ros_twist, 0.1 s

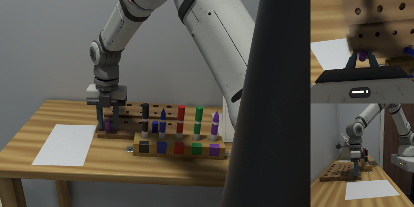R 571 313 35, -1 0 -100, -6 -100 0, 34. Base. Camera -177 219 463, 90 -6 -43, -4 -100 4

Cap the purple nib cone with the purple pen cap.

twist: {linear: {x: 0.000, y: 0.000, z: 0.000}, angular: {x: 0.00, y: 0.00, z: 0.00}}
gripper: {position: 0.000}
cmd_vel: {linear: {x: 0.000, y: 0.000}, angular: {z: 0.00}}
